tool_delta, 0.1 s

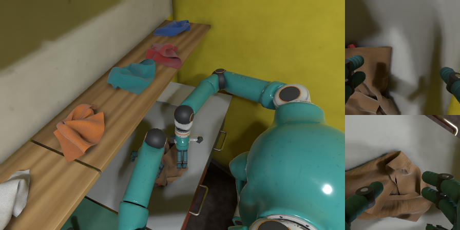R -23 769 482, -11 97 -20, 8 -20 -98, 50, tips 0 -34 145, 12 33 147, -12 33 147. L -168 741 441, -32 94 14, -85 -35 39, 98, tips 0 58 146, 12 -57 147, -12 -57 147. Base. Camera 1659, -5 71 70, 100 7 0

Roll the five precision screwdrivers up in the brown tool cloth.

R495495496503500482500t500501500i500500500m500499500 L500500500500500500501t500500500i500500500m500500500 B500500500
